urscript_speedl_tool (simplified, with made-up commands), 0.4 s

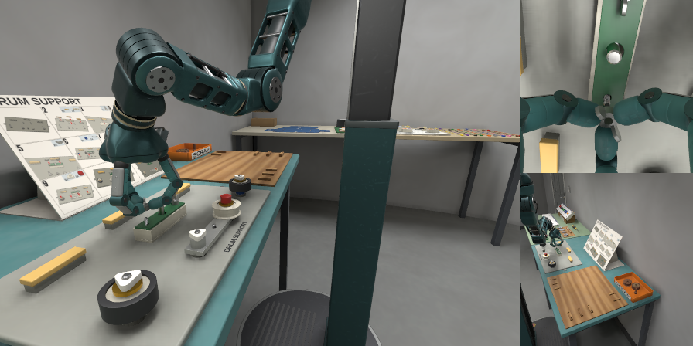R -202 181 393, 0 100 0, 81 0 -59, 10, tips 0 -13 135, 13 8 136, -11 6 136. Base. Camera 234, 0 28 96, 100 1 0

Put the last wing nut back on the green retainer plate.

speedl(in_tool([-0.005, -0.002, 0.034, -0.07, 0.03, 0.00]), a=5)
rq_move(255)
set_thumb([0.000, -0.003, 0.003])
set_index([0.000, 0.000, 0.000])
set_middle([0.002, 0.000, 0.000])
set_base([0.000, 0.000, 0.000])
